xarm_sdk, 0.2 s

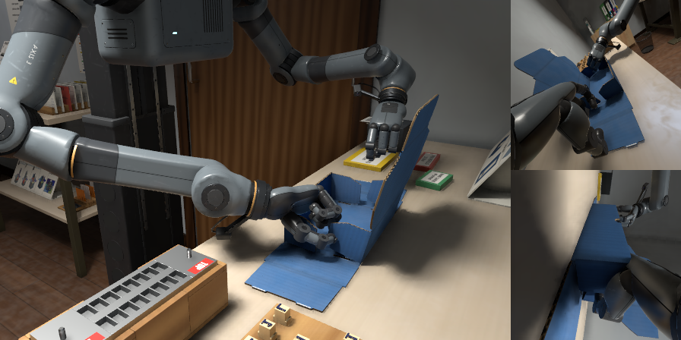R 507 -125 31, 85 1 -52, 13 97 23, 0, tips 11 36 108, 24 48 107, 6 45 63, -14 43 56. L 472 191 75, 2 -14 -99, -20 97 -15, 25, tips 17 -18 108, 26 -74 109, 6 -44 75, -13 -40 67. Base. Camera 718 -705 376, -51 79 -34, 84 54 -1
right.set_servo_cartesian([507.4, -125.3, 31.0, 156.2, 55.5, 152.5])
right.set_gripper_position(0)
right.move_thumb(11.1, 35.6, 107.7)
right.move_index(24.0, 47.6, 107.3)
right.move_middle(5.6, 44.6, 63.2)
right.move_ring(-13.6, 42.9, 55.9)
left.set_servo_cartesian([471.9, 191.1, 75.0, -171.6, -0.3, -168.3])
left.set_gripper_position(219)
left.move_thumb(17.3, -18.0, 108.1)
left.move_index(26.5, -74.1, 109.2)
left.move_middle(5.6, -44.2, 75.1)
left.move_ring(-13.1, -40.3, 66.7)
base.move(0.0, 0.0, 0.0)

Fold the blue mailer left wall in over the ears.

right.set_servo_cartesian([509.1, -128.2, 21.2, 155.2, 57.2, 151.5])
right.set_gripper_position(2)
right.move_thumb(20.2, 54.4, 96.7)
right.move_index(23.0, 33.4, 96.8)
right.move_middle(5.6, 44.6, 63.3)
right.move_ring(-13.4, 42.4, 56.3)
left.set_servo_cartesian([479.1, 213.5, 35.7, -170.6, -0.3, -167.1])
left.set_gripper_position(193)
left.move_thumb(17.3, -20.3, 107.1)
left.move_index(26.0, -70.5, 108.3)
left.move_middle(5.6, -44.2, 74.0)
left.move_ring(-13.3, -40.3, 66.4)
base.move(0.1, 0.0, 0.0)
